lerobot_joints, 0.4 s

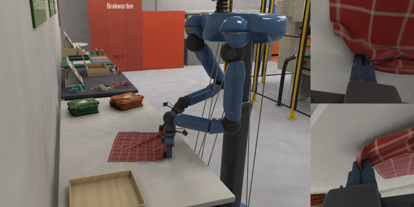R joints -13 -46 125 -30 -58 -122, 257 -270 43, 48 -32 -82, 56 83 0, 6. L joints -32 -9 106 0 -96 13, 333 58 13, 0 0 -100, -33 -94 0, 2. Torso joints 736. Base. Camera 830 1440 800, -27 -91 -31, -96 29 0
{"right_j1.pos": -13.2, "right_j2.pos": -45.5, "right_j3.pos": 125.1, "right_j4.pos": -29.7, "right_j5.pos": -57.7, "right_j6.pos": -121.7, "right_grip.pos": 7, "left_j1.pos": -31.8, "left_j2.pos": -9.4, "left_j3.pos": 106.0, "left_j4.pos": 0.1, "left_j5.pos": -96.3, "left_j6.pos": 12.7, "left_grip.pos": 2, "t1.pos": 736.4, "forward.pos": 0.0, "left.pos": 0.0, "turn_left.pos": 0.0}

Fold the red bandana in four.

{"right_j1.pos": -14.1, "right_j2.pos": -45.8, "right_j3.pos": 125.4, "right_j4.pos": -30.1, "right_j5.pos": -58.2, "right_j6.pos": -120.8, "right_grip.pos": 8, "left_j1.pos": -31.5, "left_j2.pos": -9.7, "left_j3.pos": 106.5, "left_j4.pos": 0.3, "left_j5.pos": -96.6, "left_j6.pos": 12.4, "left_grip.pos": 0, "t1.pos": 736.2, "forward.pos": 0.0, "left.pos": 0.1, "turn_left.pos": 0.0}
